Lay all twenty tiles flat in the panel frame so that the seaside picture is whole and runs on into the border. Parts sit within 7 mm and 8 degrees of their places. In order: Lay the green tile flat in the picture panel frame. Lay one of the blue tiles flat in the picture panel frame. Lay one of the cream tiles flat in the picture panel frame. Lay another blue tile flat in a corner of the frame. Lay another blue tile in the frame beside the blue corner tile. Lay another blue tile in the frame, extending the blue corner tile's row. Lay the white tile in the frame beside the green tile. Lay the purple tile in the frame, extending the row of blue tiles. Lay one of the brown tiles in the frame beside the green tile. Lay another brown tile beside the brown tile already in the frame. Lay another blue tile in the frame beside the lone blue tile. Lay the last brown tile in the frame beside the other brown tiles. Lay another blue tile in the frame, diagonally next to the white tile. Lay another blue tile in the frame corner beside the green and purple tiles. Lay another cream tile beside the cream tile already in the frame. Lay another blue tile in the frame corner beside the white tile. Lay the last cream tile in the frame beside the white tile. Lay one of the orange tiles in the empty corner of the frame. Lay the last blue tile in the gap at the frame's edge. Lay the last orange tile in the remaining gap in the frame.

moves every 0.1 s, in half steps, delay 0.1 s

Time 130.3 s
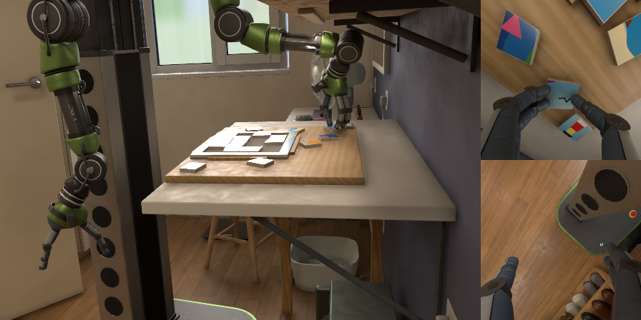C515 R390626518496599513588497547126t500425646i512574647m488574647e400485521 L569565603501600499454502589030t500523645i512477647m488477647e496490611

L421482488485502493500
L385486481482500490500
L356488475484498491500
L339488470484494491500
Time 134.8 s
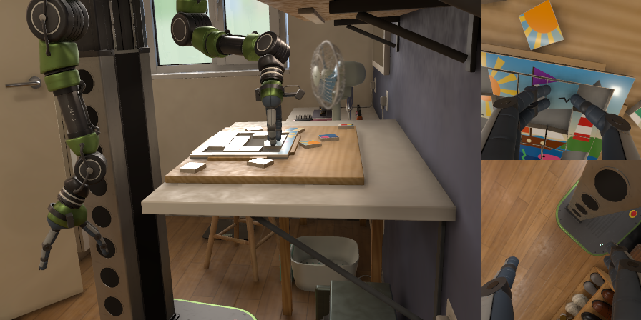C515 R390626518496599513588497547126t500425646i512574647m488574647e400485521 L519566555501600507486507401030t500524645i512477647m488477647e463491629

Lt500504500i500497500m500497499
Lt500505500i500496500m500496500
Li500497500
L500496500
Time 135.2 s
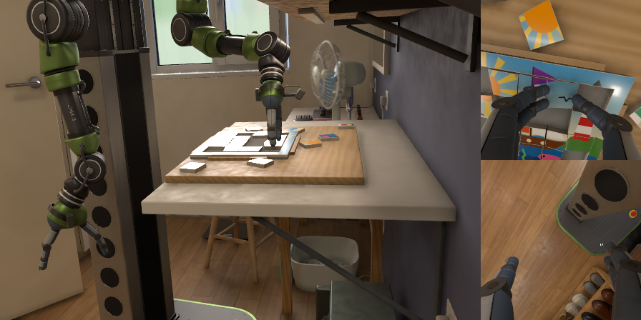C515 R390626518496599513588497547126t500425646i512574647m488574647e400485521 L519566555501600507486507401035t500527645i512474646m488475646e463491629

L500488500
L506482505500498500500
L518482513500494500500
L543484526498486499500t500499500
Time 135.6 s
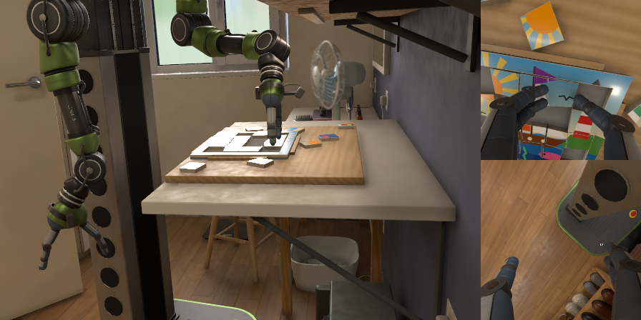C515 R390626518496599513588497547126t500425646i512574647m488574647e400485521 L520564555501600507487507401038t500528645i512473646m488473647e462491629

L575486545497478500500
L607488565496470499500
L637494583494464500500
L646502590494464498500
